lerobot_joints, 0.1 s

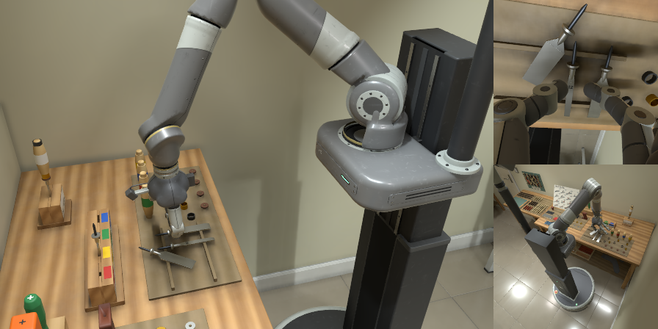R joints 39 47 30 115 -59 39 105, 517 -127 938, -4 -5 -100, 5 -100 5, 19, tips 0 -22 176, 30 123 158, 0 20 178, -30 122 159. Torso joints 916. Base. Camera 631 819 1721, -26 -80 -54, -95 31 1
{"j1.pos": 38.6, "j2.pos": 47.2, "j3.pos": 29.6, "j4.pos": 114.6, "j5.pos": -59.5, "j6.pos": 38.9, "j7.pos": 104.6, "grip.pos": 12, "thumb_x.pos": 0.0, "thumb_y.pos": -22.0, "thumb_z.pos": 175.7, "index_x.pos": 30.3, "index_y.pos": 123.3, "index_z.pos": 158.3, "middle_x.pos": 0.0, "middle_y.pos": 20.2, "middle_z.pos": 178.4, "ring_x.pos": -30.3, "ring_y.pos": 122.1, "ring_z.pos": 159.4, "t1.pos": 916.2, "forward.pos": 0.0, "left.pos": 0.0, "turn_left.pos": 0.0}

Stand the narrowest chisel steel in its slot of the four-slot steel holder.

{"j1.pos": 37.8, "j2.pos": 48.2, "j3.pos": 28.5, "j4.pos": 114.5, "j5.pos": -59.8, "j6.pos": 38.2, "j7.pos": 105.4, "grip.pos": 13, "thumb_x.pos": 0.0, "thumb_y.pos": -22.7, "thumb_z.pos": 175.7, "index_x.pos": 30.3, "index_y.pos": 124.3, "index_z.pos": 157.5, "middle_x.pos": 0.0, "middle_y.pos": 20.3, "middle_z.pos": 178.4, "ring_x.pos": -30.3, "ring_y.pos": 126.1, "ring_z.pos": 156.2, "t1.pos": 916.3, "forward.pos": 0.0, "left.pos": 0.0, "turn_left.pos": 0.0}
